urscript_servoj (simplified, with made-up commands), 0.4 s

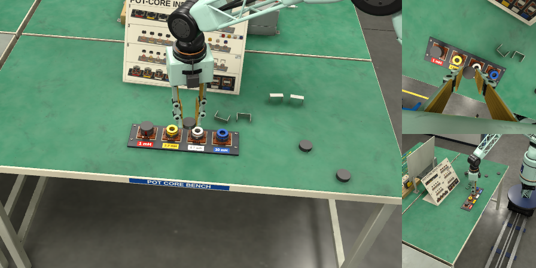R joints -45 50 76 0 55 50, 683 652 107, -2 -2 -100, -9 -100 2, 40. Torso joints 53. Base. Camera -243 921 1065, 65 -22 -73, -27 -96 5
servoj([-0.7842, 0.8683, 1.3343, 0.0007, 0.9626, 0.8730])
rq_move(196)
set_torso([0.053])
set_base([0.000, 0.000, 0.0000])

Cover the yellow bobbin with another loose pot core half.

servoj([-0.7933, 0.9483, 1.1943, 0.0024, 0.9989, 1.1174])
rq_move(216)
